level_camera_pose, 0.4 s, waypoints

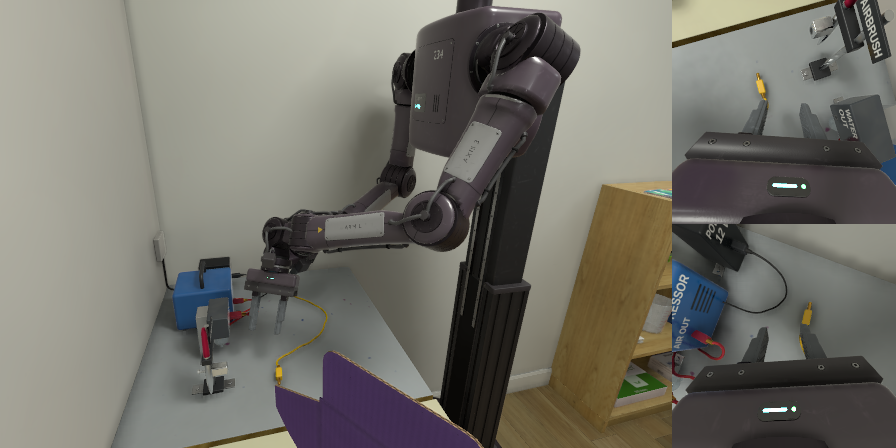R -141 500 925, -42 86 29, 70 10 70, 46. L -147 479 660, -13 88 -46, -99 -7 15, 46. Base. Camera 1371, 1 34 94, 100 -2 0
R465625481458586529570510570046 L463620415487588454401493515046 B500500500

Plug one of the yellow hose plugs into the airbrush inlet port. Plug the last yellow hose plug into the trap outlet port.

R469630487472584547586501551046 L471630408508591458402500482046
